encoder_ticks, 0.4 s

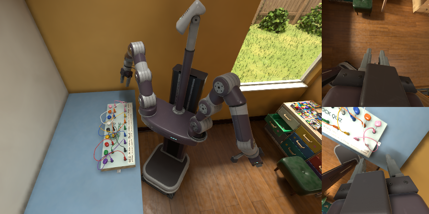R joints 126 26 -1 108 -158 -57 52, -94 -521 231, 33 -7 -94, -19 -98 0, 60. L joints 62 6 -5 141 113 -35 -66, 110 530 281, -30 55 -78, 87 50 2, 25. Torso joints 666. Base. Camera 712 248 1043, -63 -32 -70, -50 87 5
3477,2344,2037,3276,245,1396,2640,60,2750,2117,1988,3648,3337,1652,1300,25,666,0,0,2048

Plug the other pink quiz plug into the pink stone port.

done
